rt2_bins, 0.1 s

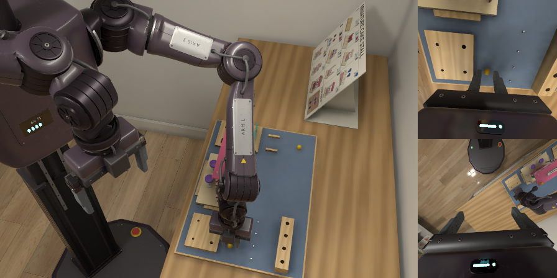R 375 -15 520, 0 0 -100, 0 100 0, 110. L 445 224 43, 0 0 -100, 86 51 0, 26. Base. Camera 782 -181 1114, -46 45 -76, 72 70 -2

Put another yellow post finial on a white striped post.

0 128 128 128 128 128 128 0 128 128 124 128 128 128 195 128 128 128
